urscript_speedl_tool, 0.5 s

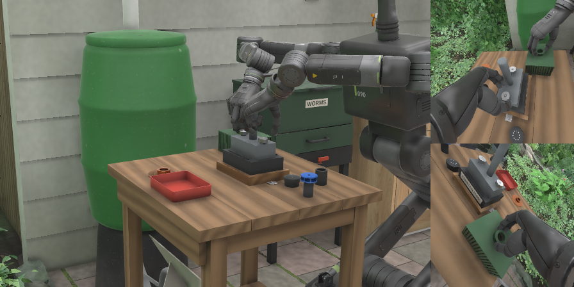R 95 437 1810, 0 100 0, -58 0 -82, 29, tips 15 26 124, 24 69 125, 6 70 125, -10 43 56, -22 42 51. L 131 380 1566, 15 94 30, 91 -1 -42, 42, tips 15 -18 124, 24 -75 125, 6 -76 126, -10 -40 66, -21 -39 59. Base. Camera 519, 0 26 97, 100 -1 0

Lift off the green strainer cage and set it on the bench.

speedl(in_tool([0.001, 0.001, -0.002, 0.00, 0.00, -0.02]), a=5) # right
rq_move(168) # right
set_thumb([-0.002, -0.041, 0.010]) # right
set_index([0.003, 0.025, 0.006]) # right
set_middle([0.000, 0.021, 0.006]) # right
set_ring([0.000, 0.000, 0.000]) # right
set_little([0.000, 0.000, 0.000]) # right
speedl(in_tool([-0.013, 0.002, 0.029, 0.00, 0.00, 0.00]), a=5) # left
rq_move(162) # left
set_thumb([0.000, -0.013, 0.000]) # left
set_index([0.000, 0.002, 0.000]) # left
set_middle([0.000, 0.007, -0.002]) # left
set_ring([0.000, 0.000, 0.000]) # left
set_little([0.000, 0.000, 0.000]) # left
set_base([0.000, 0.000, 0.000])
